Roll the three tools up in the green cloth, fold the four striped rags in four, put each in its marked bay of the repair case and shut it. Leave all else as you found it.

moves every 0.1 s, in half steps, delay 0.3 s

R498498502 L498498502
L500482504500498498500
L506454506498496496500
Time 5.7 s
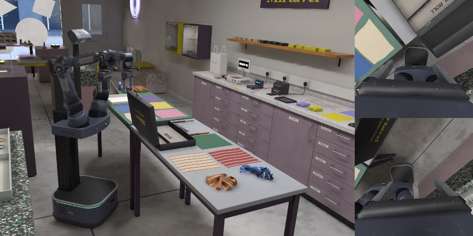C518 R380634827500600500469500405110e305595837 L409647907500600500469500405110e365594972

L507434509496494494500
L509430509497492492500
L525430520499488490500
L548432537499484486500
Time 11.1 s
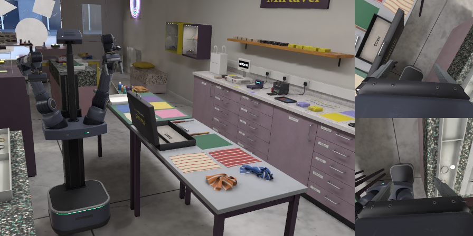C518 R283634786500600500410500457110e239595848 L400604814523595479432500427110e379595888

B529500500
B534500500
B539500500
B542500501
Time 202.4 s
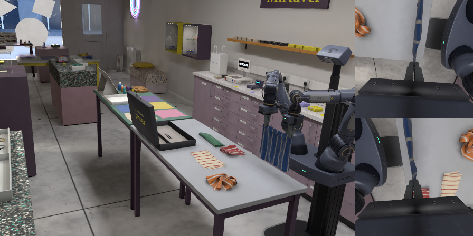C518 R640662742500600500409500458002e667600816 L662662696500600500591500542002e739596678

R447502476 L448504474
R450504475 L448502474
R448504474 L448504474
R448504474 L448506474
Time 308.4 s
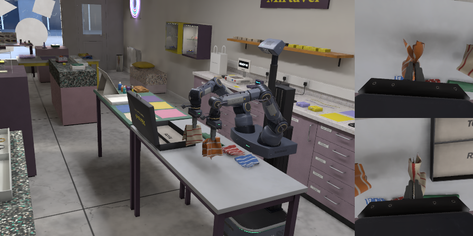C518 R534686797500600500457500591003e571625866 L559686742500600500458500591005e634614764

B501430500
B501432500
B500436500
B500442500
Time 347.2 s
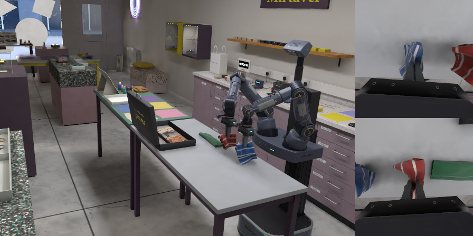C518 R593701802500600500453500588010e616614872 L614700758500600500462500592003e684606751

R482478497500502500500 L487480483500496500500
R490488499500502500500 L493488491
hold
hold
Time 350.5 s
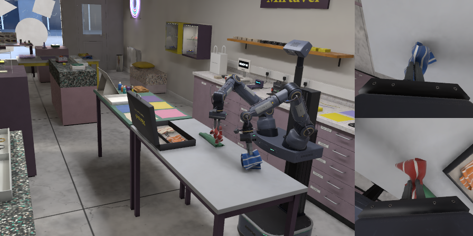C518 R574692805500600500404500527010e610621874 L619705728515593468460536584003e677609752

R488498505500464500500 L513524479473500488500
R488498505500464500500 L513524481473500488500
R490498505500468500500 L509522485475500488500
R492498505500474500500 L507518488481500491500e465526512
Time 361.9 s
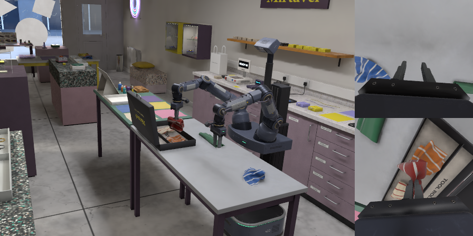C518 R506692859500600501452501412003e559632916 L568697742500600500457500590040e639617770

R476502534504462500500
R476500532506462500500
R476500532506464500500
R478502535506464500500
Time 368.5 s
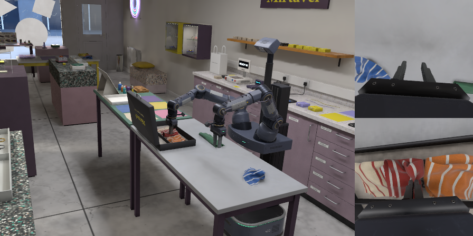C518 R496723863496600509543510410003e551651915 L568697742500600500457500590040e639617769

R499518508
R499520508502500500500
hold
hold
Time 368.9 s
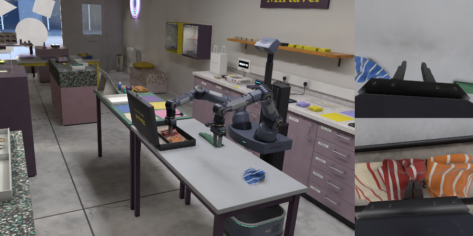C518 R496725864500600499543499410003e550653919 L569697742500600500457500590040e639617769

R504518504
hold
R504518504502500500539
hold
hold
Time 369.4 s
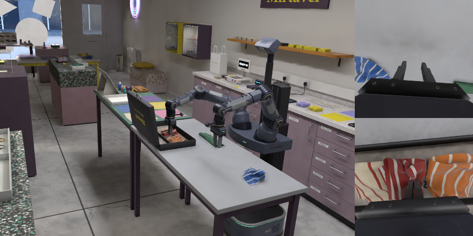C518 R495725865500600499543499410003e550654919 L569697742500600500457500590040e639617769

hold
hold
hold
hold
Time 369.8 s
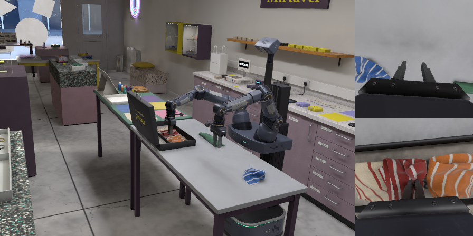C518 R495727865500600499543499410015e550654920 L569697742500600500457500590040e639617769

hold
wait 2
R502486504
R504468504
R506444504e506480502
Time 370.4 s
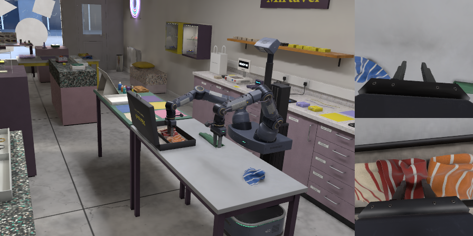C518 R495727864500600499543500410042e550654920 L569697742500600500457500590040e639617769

R512432507
R515428513
R521430517
R523440518
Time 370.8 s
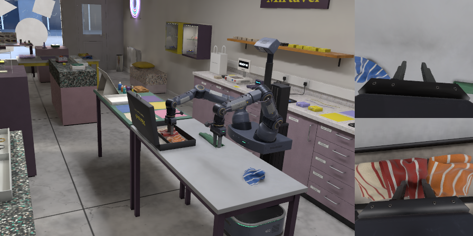C518 R496721865500600500543500410042e551651920 L568697742500600500457500590040e639617770

R523450516
R519460513
R515468511
R510482507
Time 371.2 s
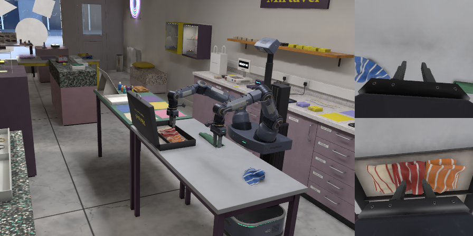C518 R499707868500600500543500410042e554643924 L568697742500600500457500590040e639617770

R504492502
hold
hold
R498502500500508500503
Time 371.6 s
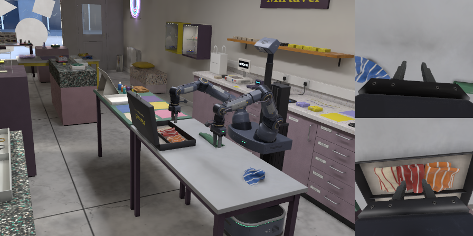C518 R502701870500600500543500410042e557638927 L568697742500600500457500590040e639617770

R492504497498518502500
R486506497496526504500
R482506497496530504500e494514498
R480508497496532504500
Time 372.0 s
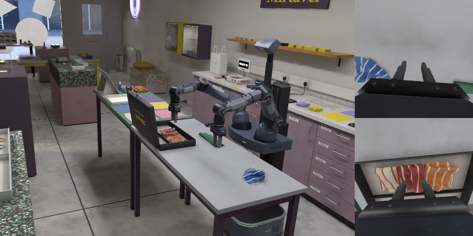C518 R502701870500600500541500409042e557638926 L568697742500600500457500590040e639617770

R480508495494534504500
R482508495494534506500
R480508497496534506500
R480508497496532504500
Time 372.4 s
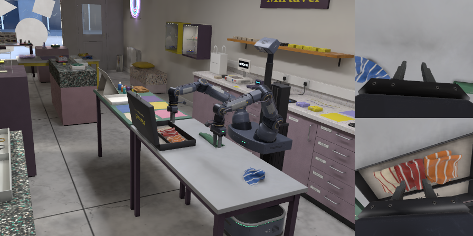C518 R498702869497600497521498402045e556640926 L568697742500600500457500590040e639617770

R480506495494532504500
R482508495494532504500
R482508495496534504500
R482510495496532504500
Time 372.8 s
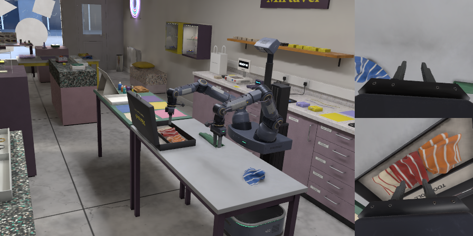C518 R493704868493600495497494400045e555641924 L568697742500600500457500590040e639617770

R480510495494532504500
R480510497494532504500
R480510495494534504500
R482512495494534504500
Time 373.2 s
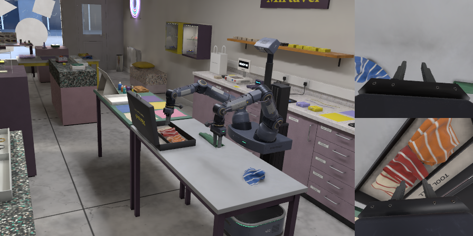C518 R489706867490599493476491403045e554642922 L568697742500600500457500590040e639617770

R480514495494534504500
R480514495494532502500e493522489
R480516495492532501500
R482518495492532501500
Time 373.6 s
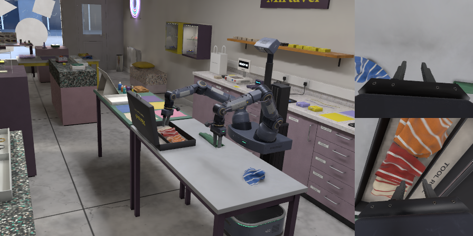C518 R484709866485599491450485414045e554644921 L568697742500600500457500590040e639617770

R482518495492532503500
R480518493492532501500
R480520493492532501500
R482516493492528501500
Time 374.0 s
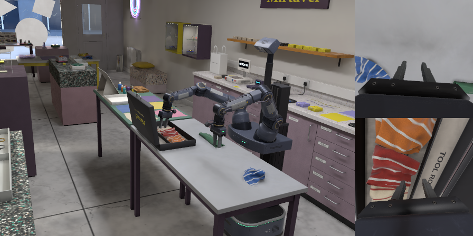C518 R480713864482598490432480429045e552647919 L568697742500600500457500590040e639617770

R486514495494526502500
R488510497494522502500
R492508497496516502500
R496506500
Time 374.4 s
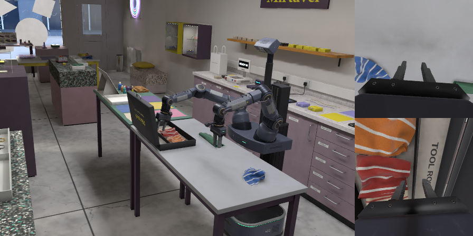C518 R476717863479597489418476448045e551650916 L568697742500600500457500590040e639617770

hold
R502498502500500500500
hold
hold
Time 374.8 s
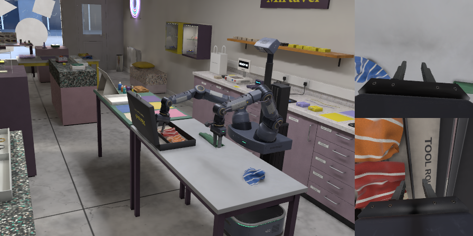C518 R473719862477597489413474459045e550652914 L568697742500600500457500590040e639617770

R500504500
R496508498
R494514498
R494518500
R496522500
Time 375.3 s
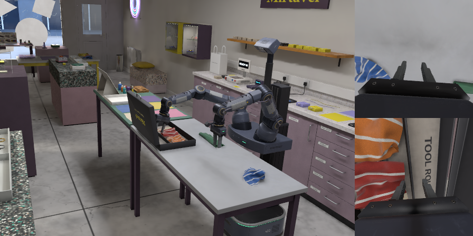C518 R473720862477597489413474459045e550652914 L568697742500600500457500590040e639617770

R500520500
R502516500
R504512502
hold
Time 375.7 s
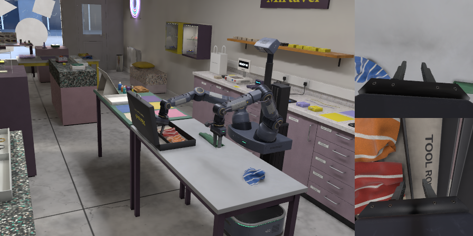C518 R471724862477597489413474459045e549655912 L568697742500600500457500590040e639617770

hold
R500504504
R498504506
R493504512
R491504515
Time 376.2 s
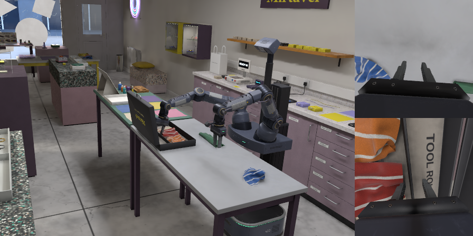C518 R471726862476597489413474459045e549656912 L569697742500600500457500590040e639617770

R491504519
R491504519
R491504521
R493504522
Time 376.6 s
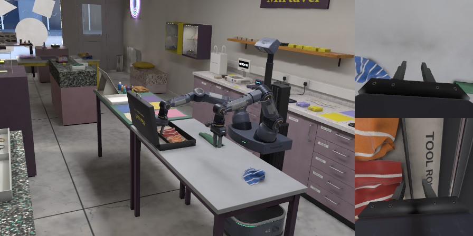C518 R471726862477597489413474459045e549657912 L569697742500600500457500590040e639617769

R493504520
R493504518
R495504516
R495504514
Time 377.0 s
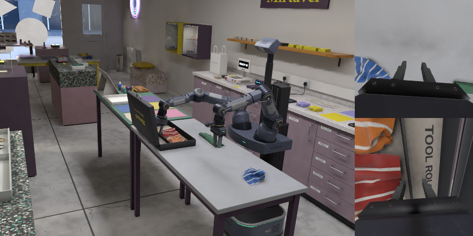C518 R469726865477597488412474459045e549658912 L569697742500600500457500590040e639617769

R497504512
hold
hold
R498492502
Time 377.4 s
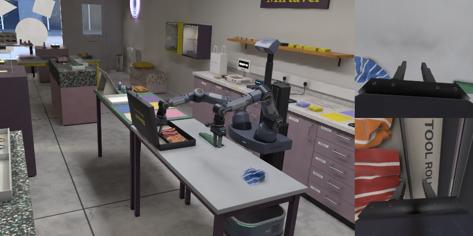C518 R468726868477597488412474459045e549658913 L569697742500600500457500590040e639617769

R498480498
R505464490
R513454487
R521452485500500500500
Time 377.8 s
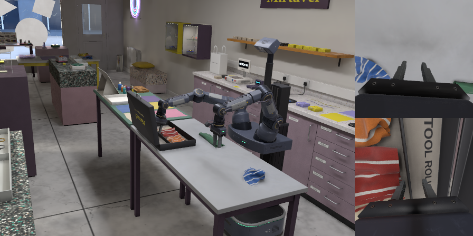C518 R467725868477597489412474459045e549658913 L568697742500600500457500590040e639617769

R525454488500500498500e504480502
R527458490502500496500
R531462490504500494500
R535462488505500492500
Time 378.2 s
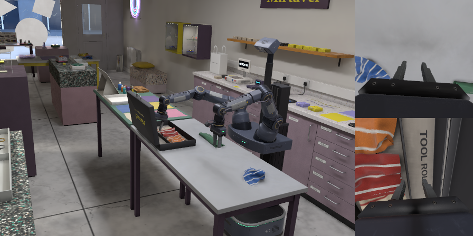C518 R470716865477597489413474459045e550653912 L568697742500600500457500590040e639617770

R537462488505500490500
R533466490503500490500
R529472492503500492500
R522476496502500494500
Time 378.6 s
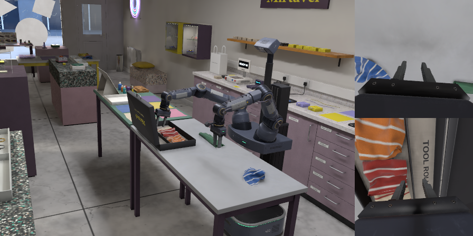C518 R476708863481598492411480458045e551648912 L568697742500600500457500590040e639617770

R518482495502500496500
R510490499
R506496500
hold
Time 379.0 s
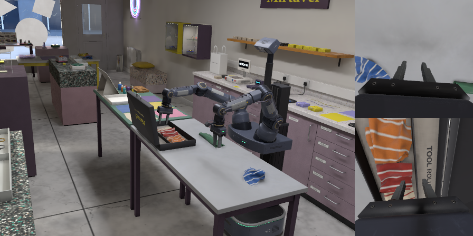C518 R481703861487599494411485458045e553644911 L568697742500600500457500590040e639617770

R502498500
hold
hold
hold
B500505500
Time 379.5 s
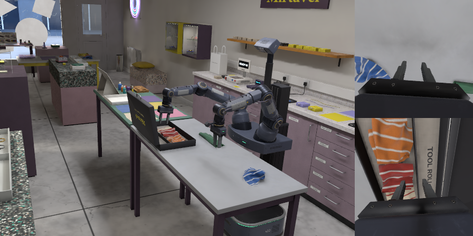C518 R482702860487599494410486458045e553644910 L568697742500600500457500590040e639617770

B500513500
B500523500
B500533500
B500542500
B500548500
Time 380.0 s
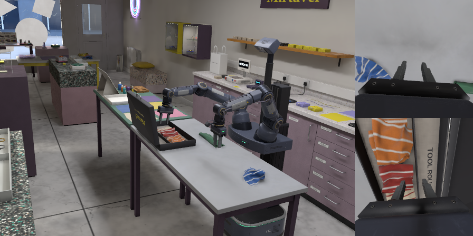C518 R482702859487599494410486458045e554644908 L569697741500600500457500590040e640617768

B500556500
B500560500
B500566500
B500569500
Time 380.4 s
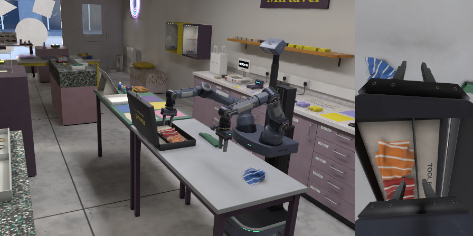C518 R488702846487599494410486458045e561644893 L575697728500600500457500590040e647617752

B500571500
B500571501
B500571501
B500567500
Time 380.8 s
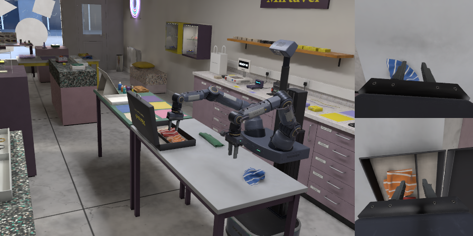C518 R501702819487599494410486458045e573644869 L588697701500600500457500590040e659617728

B500565500
B499559500
B499554500
B500547500
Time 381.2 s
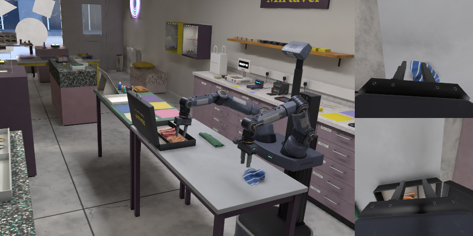C518 R514702792487599494410486458045e585644841 L601697674500600500457500590040e672617701

B500537501
B500530500
B500520500
B500510500
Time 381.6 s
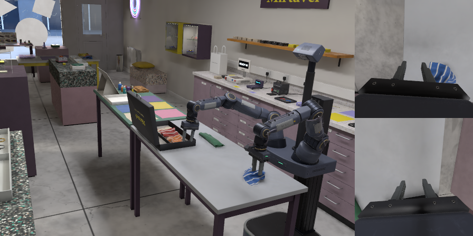C518 R523702773487599494410486458045e595644821 L610697654500600500457500590040e682617680

hold
hold
hold
hold
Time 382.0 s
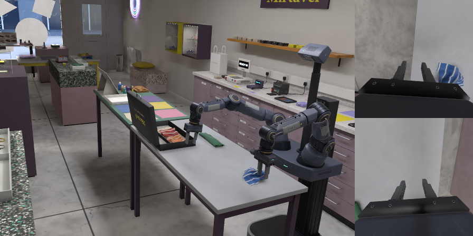C518 R528702762487599494411486458045e599644812 L615697644500600500457500590040e686617672

hold
hold
hold
R520500497500506500493 L503500508500508500497
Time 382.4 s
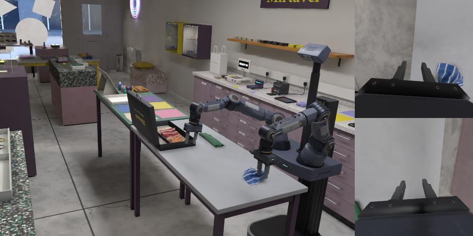C518 R528702763487599494410486458045e599644812 L615697645500600500457500590040e686617672

R539500491500512498500 L503502516500518500500
R555498486500518498500 L504502524500528500500
R565500480500522496500 L504504528500534500500
R572500479498524496500 L506504530500536500500
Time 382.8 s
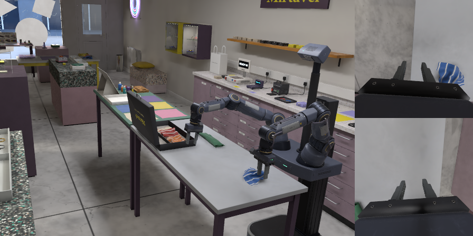C518 R530702762487599494409486460045e600643813 L615697645500600500461500592040e686617672

R571500481498524496500 L506504528500536500500
R571500481500524496500 L504504530500536500500
R571500481500524496500 L504504530500536500500
R572500479500524496500 L504504528500536500500
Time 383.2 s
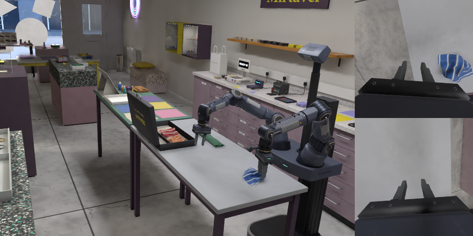C518 R544702757489599496404488476038e603636817 L616698651500600500484500599037e687616673

R571500481498524496500e512482501 L506504528500536502500
R572500479498524496500e512482499 L504504530500536502500
R571500481500524496500e512482495 L506504530500536500500
R572500479500524496500 L504504530500536500500
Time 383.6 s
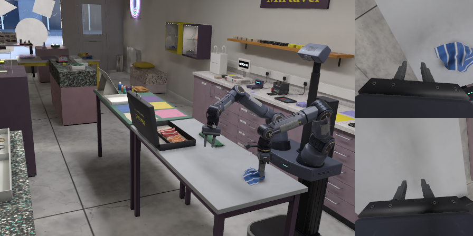C518 R559703753491600498401491493038e607629818 L616699657500600500511500599037e689614673

R574502479500524496500 L504506530500536500500
R572500479498524496500 L504504530500536500500
R571500481498524496500 L506504530500536500500
R569500481500524496500 L506504528500536500500
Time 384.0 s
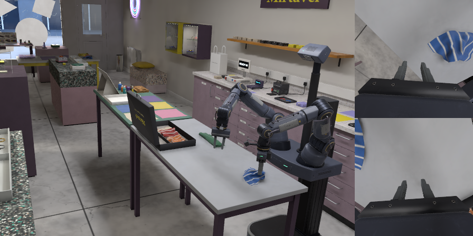C518 R573703748493600499401493511038e610625818 L617701663500600500537500593037e690614673

R571500481500524496500 L504504530500536500500
R571500481500524496500 L504506528500536500500
R573500481500524496500 L504506530500536500500
R574502479498524496500 L504504530500536500500
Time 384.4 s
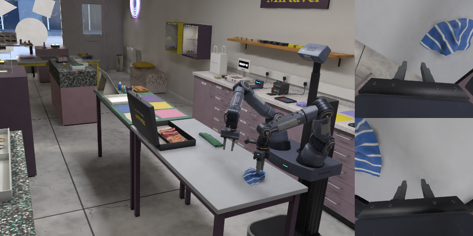C518 R588704744495600500404496528038e613620815 L618702669500600500560500580037e691613674

R572502479498524496500e507492482 L504504530500536500500
R563500484500520496500 L504504526500532500500
R553500486500518498500 L504504522500526500500
R545500487500514498500 L503502520500522500500
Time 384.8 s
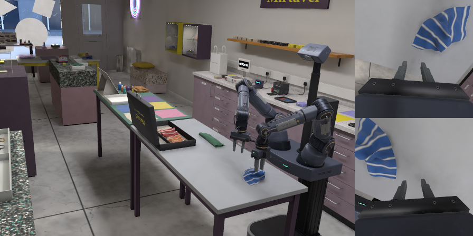C518 R603704739498600500411498545038e617616811 L618703676500600500579500561037e690613674

R537500490500512498500 L503500516500518500500
R520500495 L503500510
R506498500
L502498500500500502500
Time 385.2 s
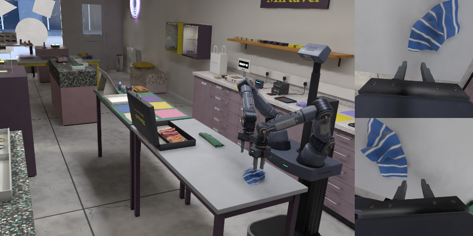C518 R614704736499600500417499555038e619614808 L619704680500600500589500545037e690613674

hold
hold
R506510496498502500500 L500510506
R513520491498504500500 L497520510
